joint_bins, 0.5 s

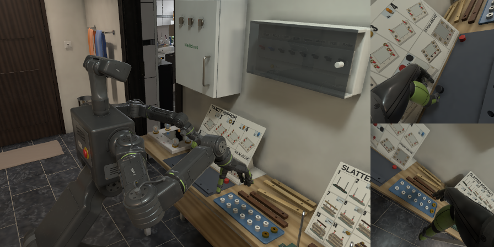R joints 92 112 -75 128 -91 68 -161, 321 -443 207, -1 0 -100, 100 -1 -1, 96, tips 15 -12 123, 21 106 124, 4 106 125, -13 107 122, -28 104 102. L joints 75 30 -85 95 57 -56 34, 535 32 49, -1 0 -100, -81 59 1, 19, tips 15 -23 125, 15 -70 125, 7 -44 74, -10 -40 66, -21 -39 60. Torso joints 354. Base. Camera -329 -1118 831, 51 77 -38, 83 -56 0

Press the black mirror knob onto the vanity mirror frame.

128 128 128 128 128 128 128 255 128 128 128 128 128 128 128 128 128 128 128 128 128 128 128 120 125 124 122 120 137 129 49 128 128 128 128 128 128 128 128 128 128 128 128 128 128 128 128 128 128 128
